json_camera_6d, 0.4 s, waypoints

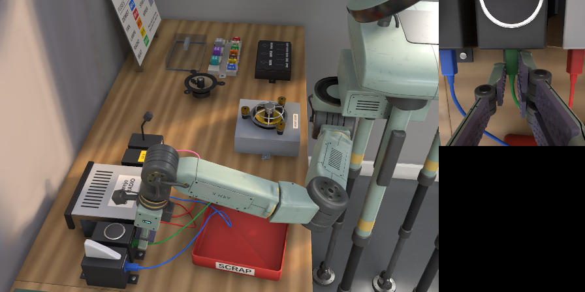R -173 215 1107, -23 71 67, 13 -66 74, 12. Base. Camera 960, 0 -75 -66
{"arm": {"position": [-0.173, 0.215, 1.107], "rotation": [-0.964, -0.257, -0.061, 0.128, -0.657, 0.743], "gripper": 0.012}, "base": [0.000, 0.000, 0.000]}

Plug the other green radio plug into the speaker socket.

{"arm": {"position": [-0.172, 0.216, 1.106], "rotation": [-0.967, -0.247, -0.062, 0.121, -0.659, 0.742], "gripper": 0.022}, "base": [0.000, 0.000, 0.000]}
